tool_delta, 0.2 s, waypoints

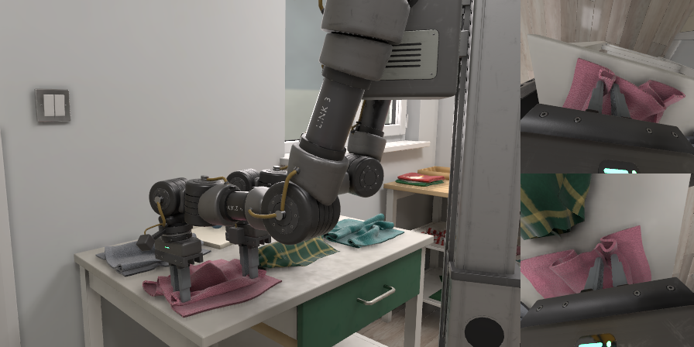R -26 390 988, 6 100 -7, 69 -9 -72, 15. L -166 390 865, 7 100 -6, -69 9 72, 14. Base. Camera 410, 0 15 99, 100 0 0

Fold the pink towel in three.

R500499499500500500498 L500501499500500500497
